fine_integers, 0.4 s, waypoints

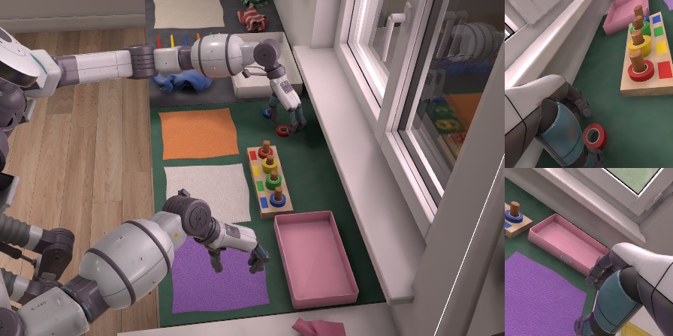R 731 -312 131, 0 0 -100, 99 11 0, 62, tips 21 17 153, 30 99 154, 6 99 155. L 921 344 39, 0 0 -100, -66 75 0, 62, tips 21 -17 153, 30 -99 155, 6 -99 155. Base. Camera 675 -1175 1287, 7 72 -69, 100 -6 4
73138,-31161,13118,20979,23355,-42,6233,2134,1652,15333,3004,9917,15441,585,9932,15465,92053,34390,3928,-11079,29371,-19,6169,2130,-1671,15321,3021,-9862,15467,554,-9897,15476,0,0,0

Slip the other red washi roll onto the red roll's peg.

73127,-31154,13132,20978,23356,-39,6225,2150,1656,15327,3000,9890,15441,589,9935,15460,92046,34368,2069,-11069,29365,-22,6207,2139,-1677,15323,3017,-9821,15467,556,-9904,15471,-2,-1,1
